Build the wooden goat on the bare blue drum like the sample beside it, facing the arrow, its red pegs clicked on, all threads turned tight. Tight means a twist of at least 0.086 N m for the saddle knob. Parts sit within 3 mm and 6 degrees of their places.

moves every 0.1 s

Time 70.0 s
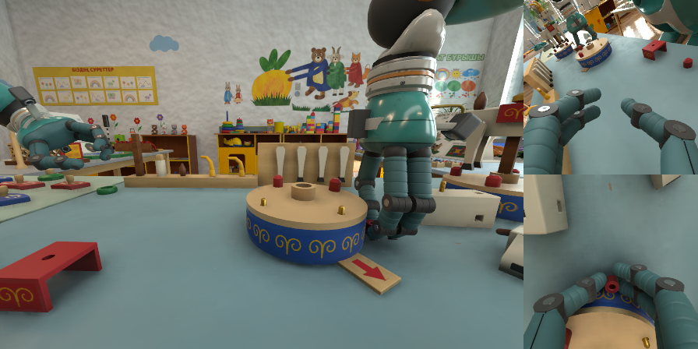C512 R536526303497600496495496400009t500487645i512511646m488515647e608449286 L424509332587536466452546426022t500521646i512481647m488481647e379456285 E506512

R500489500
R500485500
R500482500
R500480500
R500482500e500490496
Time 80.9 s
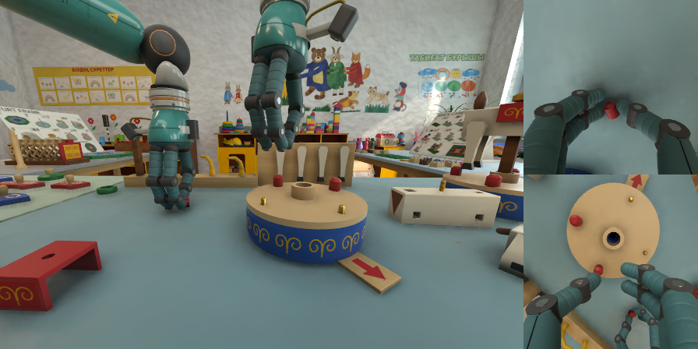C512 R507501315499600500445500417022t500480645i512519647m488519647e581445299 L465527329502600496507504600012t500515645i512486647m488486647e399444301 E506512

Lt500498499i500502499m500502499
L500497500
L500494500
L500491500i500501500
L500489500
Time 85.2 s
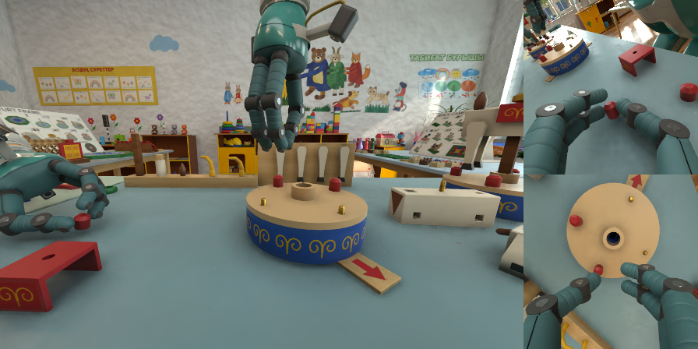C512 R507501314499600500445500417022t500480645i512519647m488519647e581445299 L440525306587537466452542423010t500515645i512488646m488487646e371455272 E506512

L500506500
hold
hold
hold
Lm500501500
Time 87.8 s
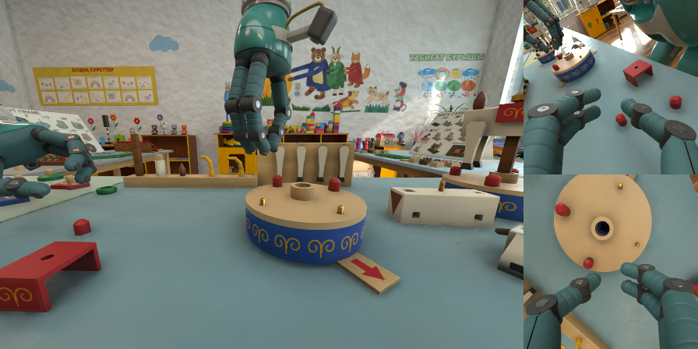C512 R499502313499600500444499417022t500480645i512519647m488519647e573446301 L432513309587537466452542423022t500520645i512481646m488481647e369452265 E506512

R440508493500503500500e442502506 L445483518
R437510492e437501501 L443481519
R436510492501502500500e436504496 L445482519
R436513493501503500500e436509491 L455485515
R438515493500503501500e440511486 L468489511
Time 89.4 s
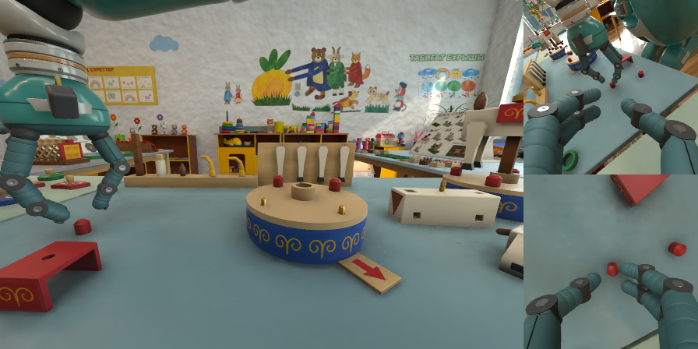C512 R441522306499600500438500422022t500480645i512519647m488519647e515458291 L399501320587537466452542423022t500520645i512481646m488481647e372454273 E506512

R501509500
R501513500t500502499i500498499m500498499
R500513500t500503499i500497499m500497499
R500509500t500504500i500495500m500495500
R500504500
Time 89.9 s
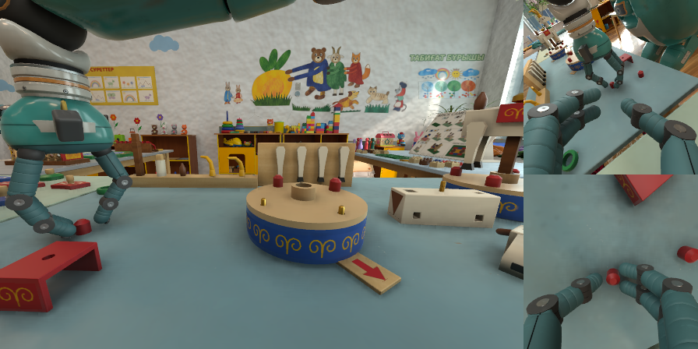C512 R441527306499600500438500422017t500482645i512517646m488517646e515461292 L399501320587537466452542423022t500520645i512481646m488481647e372454273 E506512

Rt500503501i500496501m500496501
Rt500501500i500499500m500499500
Rt500503499i500497499m500497499
Rt500502500i500498500m500498500
Rt500502499i500497499m500497499
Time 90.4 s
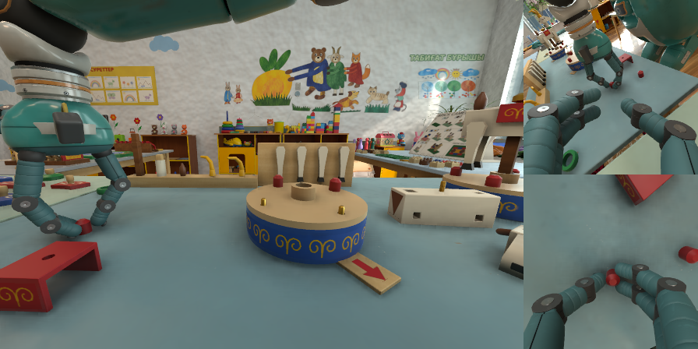C512 R441527306499600500438500422009t500486645i512513647m488513647e515462292 L399501320587537466452542423022t500520645i512481646m488481647e372454273 E506512

hold
R500494500t500502499
R500484500
R506477500
R518474499500498500500
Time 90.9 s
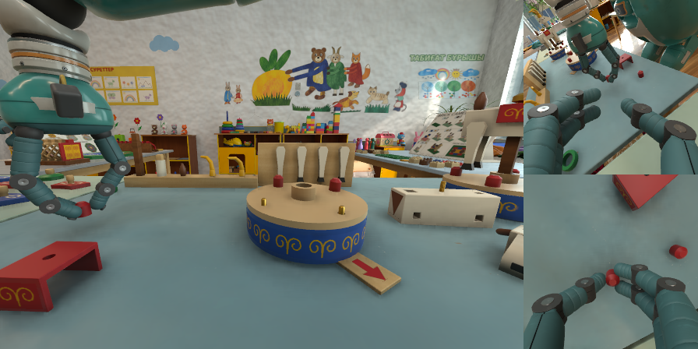C512 R443520306499600500438500421008t500486645i512512646m488512646e516458292 L399501320587537466452542423022t500520645i512481646m488481647e372454273 E506512

R532474498500496500500e533478515
R544477496499494499500e545479517
R552482495499493499500e553485517
R556488496500493500500e558490515
R557494495499493500500e559494511
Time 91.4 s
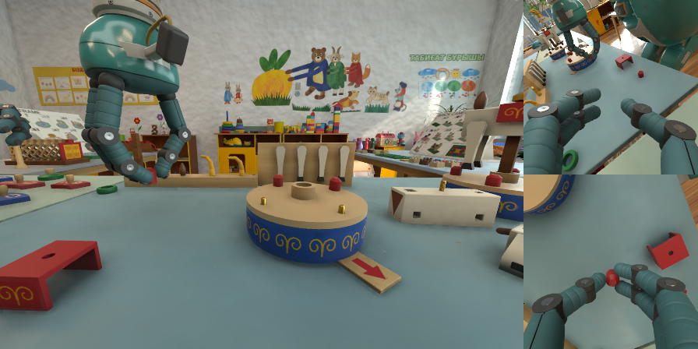C512 R469509304499600501448500415008t500486645i512512646m488512646e542449301 L399501320587537466452542423022t500520645i512481646m488481647e372454273 E506512

R558497495499493499500e557495506
R557499495499493499500
R556500496499493499500
R547502497500495499500
R533508497500496499500
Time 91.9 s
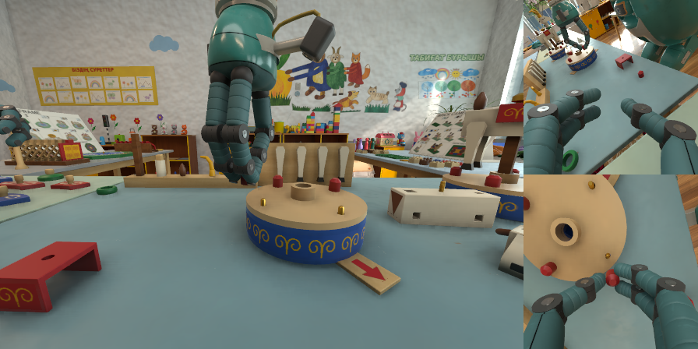C512 R498510302499600501458500409008t500486645i512512646m488512646e572449302 L399501320587537466452542423022t500520645i512481646m488481647e372454273 E506512

R518510498t500502500
hold
R501501500
hold
hold
R500502500499500501500
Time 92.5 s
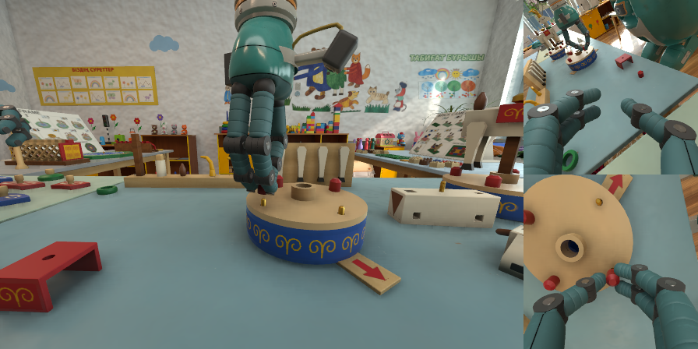C512 R501512301500600500459500409008t500487645i512512646m488512646e576450301 L399501320587537466452542423022t500520645i512481646m488481647e372454273 E506512

R499504500498500501500
hold
hold
hold
R500500500i500499500m500499500
R500501500
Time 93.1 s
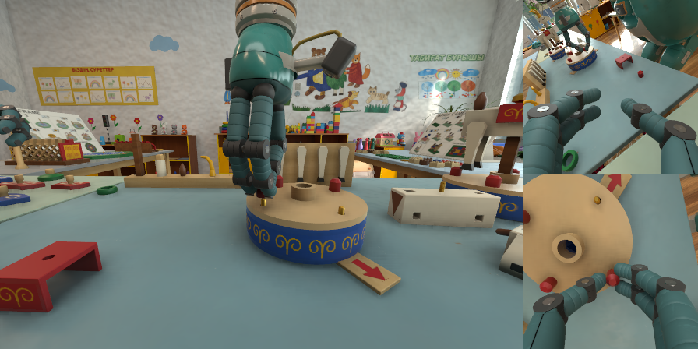C512 R501513301499600498459498409008t500487645i512512646m488512646e576451302 L399501320587537466452542423022t500520645i512481646m488481647e372454273 E506512

hold
R500502500t500501500i500499500m500499500e500496499
R500502500e499497501 Le501499500
R500502500
R500503500t500501500i500499500m500499500
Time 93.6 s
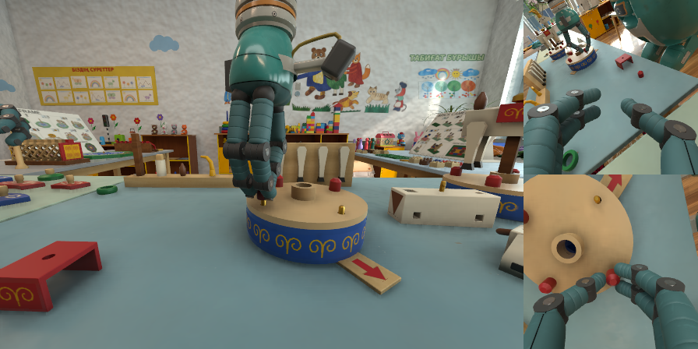C512 R501513301499600499459498409008t500486645i512512647m488512647e576451301 L399501320587537466452542423022t500520645i512481646m488481647e372454273 E506512

R500504500t500499500i500501500m500501500
hold
R500501500t500500499
Rt500499500i500502500m500501500
Rt500496500i500504500m500504500
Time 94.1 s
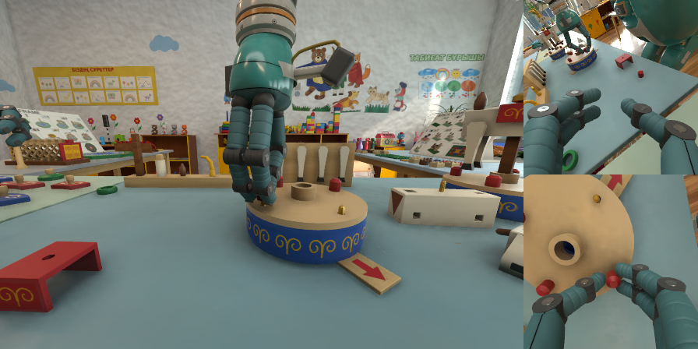C512 R501515301499600498459498409010t500486645i512513647m488513647e576451302 L399501320587537466452542423022t500520645i512481646m488481647e372454273 E506512

hold
Rt500497500i500503500
hold
R500499500m500501500
R500494500501500500500
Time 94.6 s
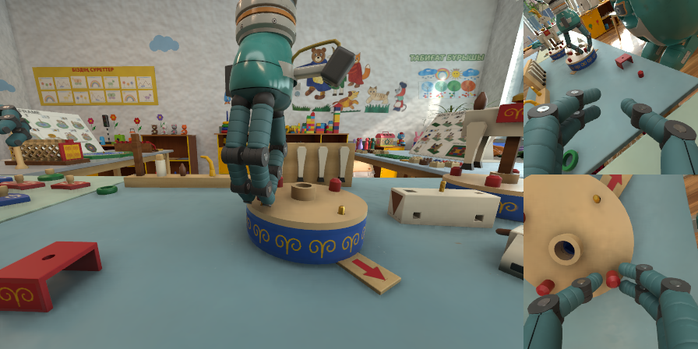C512 R501514301499600499459498409018t500482645i512517647m488517647e576451302 L399501320587537466452542423022t500520645i512481646m488481647e372454273 E506512

R500490500
R500493500501500499500
hold
hold
R500497500
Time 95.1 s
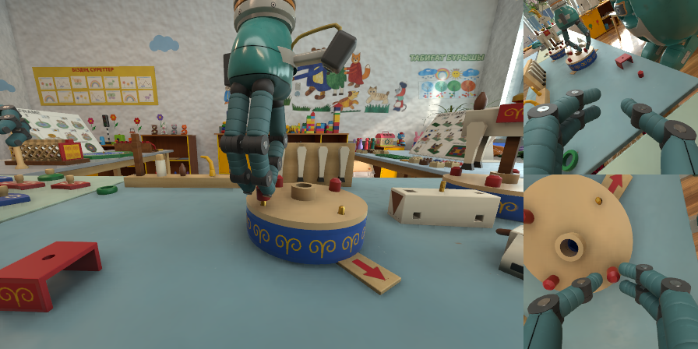C512 R501512301500600500459500409018t500482645i512517647m488517647e576450301 L399501320587537466452542423022t500520645i512481646m488481647e372454273 E506512

R500495500t500503500i500496500m500496500
Rt500504500i500495500m500495500
Rt500504500i500495500m500495500
Rt500504500i500496500m500495500
Rt500503499i500497499m500497499
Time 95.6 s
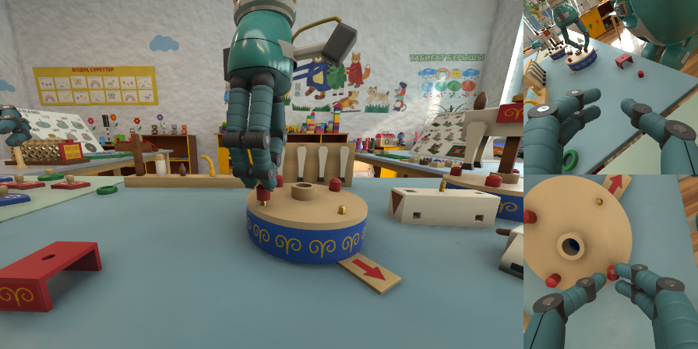C512 R501511301500600500459500409008t500487645i512512647m488512647e576449301 L399501320587537466452542423022t500520645i512481646m488481647e372454273 E506512

Rt500511495i500491496m500491496
Rt500502499i500498499m500497499
R500501500t500507497i500494498m500494498
R500502500t500510496i500492497m500491497
Rt500511495i500491496m500491496
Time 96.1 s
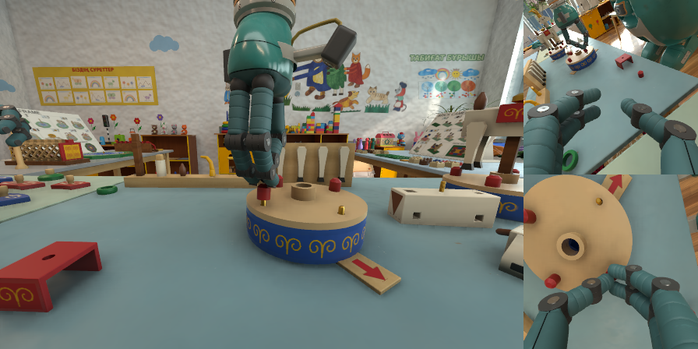C512 R501511301500600500459500409000t500496641i512504644m488504644e576449301 L399501320587537466452542423022t500520645i512481646m488481647e372454273 E506512

R500502500t500494504i500505503m500506503
Rm500507503
hold
Ri500505502m500505502
Ri500505501m500503501
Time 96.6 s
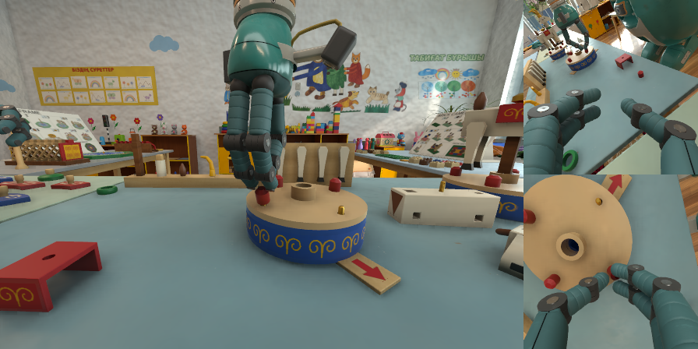C512 R501511301500600500459500409003t500489646i512509646m488510647e576449301 L399501320587537466452542423022t500520645i512481646m488481647e372454273 E506512

Ri500504501m500503501
hold
Ri500503501
Rm500501500
R500499500t500493500i500509501m500507500
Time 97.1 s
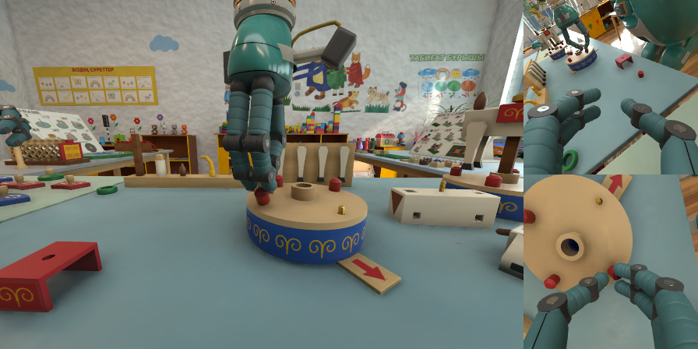C512 R501511301500600500459500409006t500489646i512512647m488512647e576449301 L399501320587537466452542423022t500520645i512481646m488481647e372454273 E506512

R500494500t500486500i500517501m500516500
R500491499i500512500m500513500
R499493498500503500500i500506499m500508500
R499499498500504500500m500501500
R500506499
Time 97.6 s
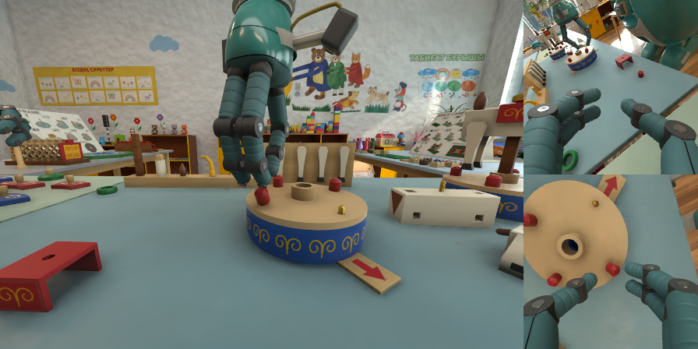C512 R500509301500600500456500410031t500475646i512524647m488524647e576448301 L399501320587537466452542423022t500520645i512481646m488481647e372454273 E506512

R500511500
R500512500
R500510500
R500506500
hold
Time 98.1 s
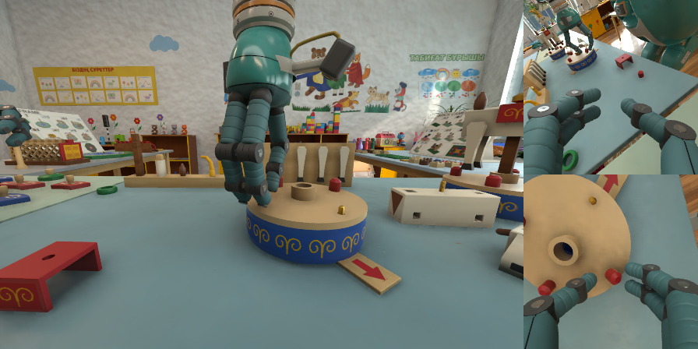C512 R501514301500600500456500410031t500475646i512524646m488524647e576451302 L399501320587537466452542423022t500520645i512481646m488481647e372454273 E506512

hold
Rt500507500i500494500m500493500
Rt500512500i500488500m500488500
Rt500508500i500492500m500492500
Rt500503499i500497500m500496499
Rt500503499i500498499m500497499
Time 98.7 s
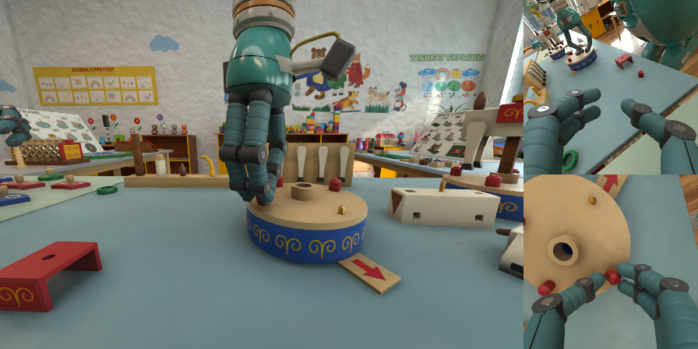C512 R500514301500600500456500410014t500484646i512515647m488515647e576451302 L399501320587537466452542423022t500520645i512481646m488481647e372454273 E506512

Rt500503499i500498499m500496499
hold
hold
hold
hold
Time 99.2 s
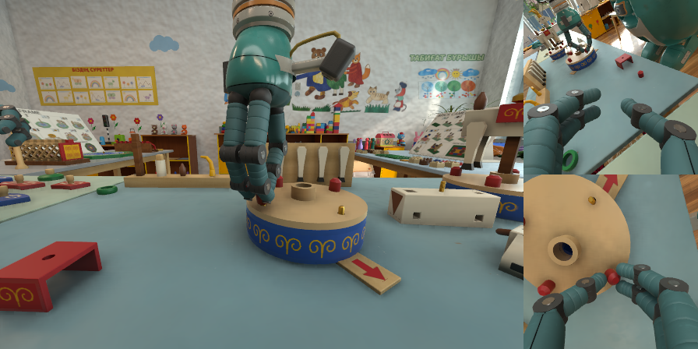C512 R500514301500600500456500410010t500487645i512514646m488513647e576451302 L399501320587537466452542423022t500520645i512481646m488481647e372454273 E506512

hold
R501499501
hold
R501499502
Ri500499500
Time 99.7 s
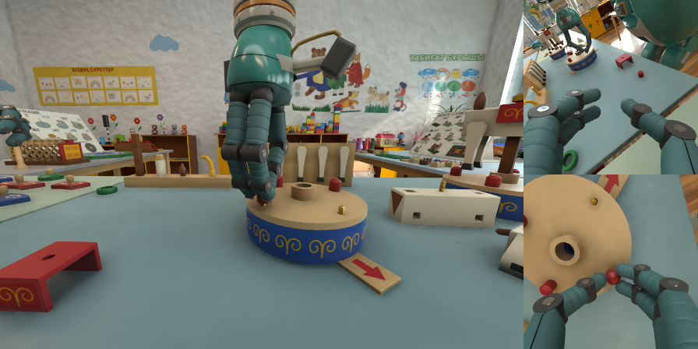C512 R501513301500600500456500410009t500487645i512514646m488512646e576451302 L399501320587537466452542423022t500520645i512481646m488481647e372454273 E506512

R500501501t500499500m500500499
R500502500t500498501i500500501m500501500
R500503500m500502501
Rt500495501i500504501m500505501
Rt500496500
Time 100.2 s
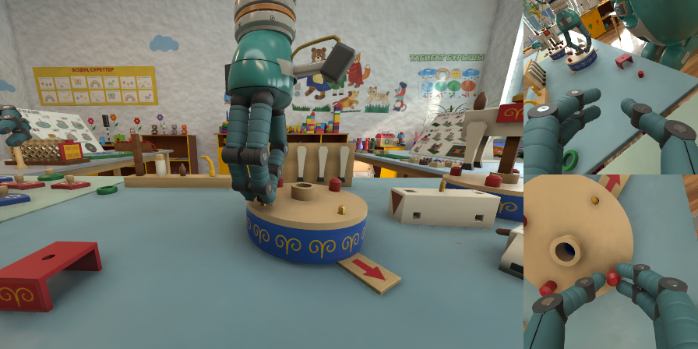C512 R501514301500600500456500410012t500485646i512515647m488514647e576451302 L399501320587537466452542423022t500520645i512481646m488481647e372454273 E506512

Ri500503500
hold
R500498500
R500493500e500492498
R500491500
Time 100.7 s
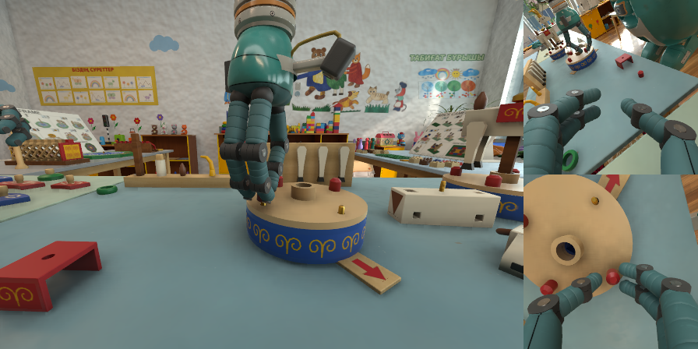C512 R501513301500600500456500410018t500482645i512518647m488517647e576450301 L399501320587537466452542423022t500520645i512481646m488481647e372454273 E506512

R500495500
hold
hold
R500501500
R500502501t500504500i500495500m500495500
Rt500505500m500494500
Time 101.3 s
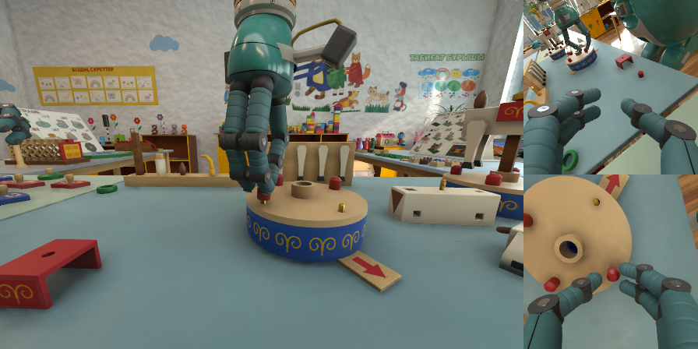C512 R501511301500600500456500410017t500482645i512517647m488517647e576449301 L399501320587537466452542423022t500520645i512481646m488481647e372454273 E506512

R500501500i500495500
Ri500498500m500499500
Rt500503499i500497499m500497499
hold
Ri500497499m500497499
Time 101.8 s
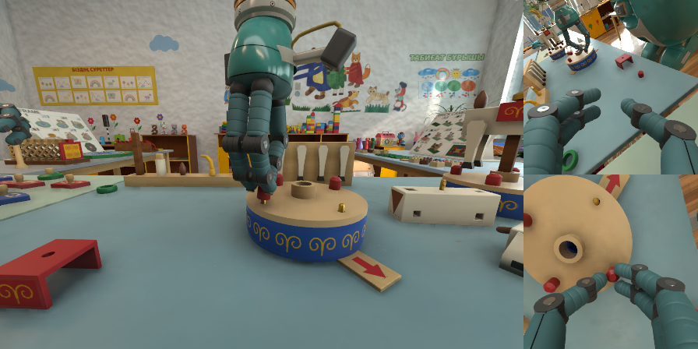C512 R501512301500600500456500410007t500488645i512512646m488511646e576449301 L399501320587537466452542423022t500520645i512481646m488481647e372454273 E506512

hold
hold
hold
R499500500
hold
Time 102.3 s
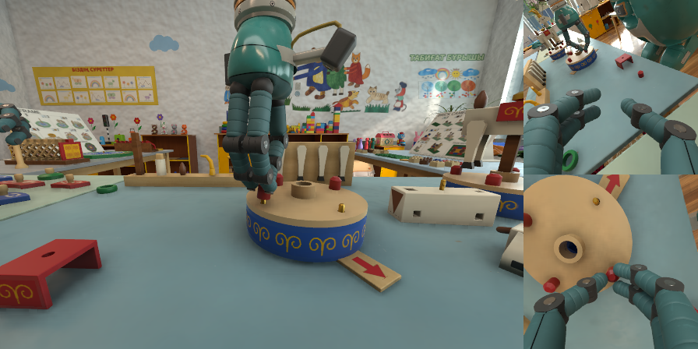C512 R501512301500600500456500410005t500488645i512511646m488509646e576449301 L399501320587537466452542423022t500520645i512481646m488481647e372454273 E506512

R499500500
Ri500499500
Ri500499500
Rt500499500i500501500m500501500
Rt500497500i500503500m500503500
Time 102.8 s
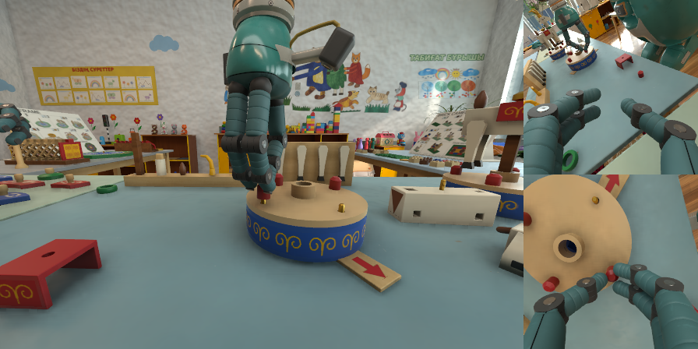C512 R500512301500600500456500410006t500487645i512511646m488510646e576449301 L399501320587537466452542423022t500520645i512481646m488481647e372454273 E506512

hold
hold
Rm500503500
R501500500i500501500
hold
R501500500t500499501
